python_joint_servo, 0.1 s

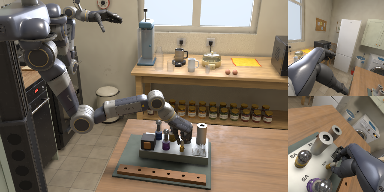R joints 0 26 6 73 -4 -63 3, 603 -241 106, 0 0 -100, 99 -15 0, 2, tips 14 36 125, 17 60 125, 6 45 69, -10 42 62, -21 41 55. L joints 82 39 -14 133 84 -92 42, 365 307 512, 58 -60 -55, -81 -44 -38, 96, tips 15 12 123, 21 -106 124, 4 -106 125, -13 -107 122, -28 -104 102. Torso joints 750. Base. Camera 281 -1220 797, 15 89 -42, 99 -17 -2
right.servo_j([0.002, 0.462, 0.104, 1.282, -0.077, -1.096, 0.047])
right.gripper.move(0.002)
right.move_thumb(0.014, 0.036, 0.125)
right.move_index(0.017, 0.060, 0.125)
right.move_middle(0.006, 0.045, 0.069)
right.move_ring(-0.010, 0.042, 0.062)
right.move_little(-0.021, 0.041, 0.055)
left.servo_j([1.433, 0.678, -0.241, 2.327, 1.462, -1.612, 0.732])
left.gripper.move(0.096)
left.move_thumb(0.015, 0.012, 0.123)
left.move_index(0.021, -0.106, 0.124)
left.move_middle(0.004, -0.106, 0.125)
left.move_ring(-0.013, -0.107, 0.122)
left.move_little(-0.028, -0.104, 0.102)
torso.move(0.750)
base.move(0.000, 0.000, 0.000)

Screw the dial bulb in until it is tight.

right.servo_j([0.001, 0.462, 0.104, 1.282, -0.077, -1.096, 0.048])
right.gripper.move(0.000)
right.move_thumb(0.016, 0.035, 0.124)
right.move_index(0.015, 0.061, 0.125)
right.move_middle(0.006, 0.045, 0.068)
right.move_ring(-0.010, 0.041, 0.061)
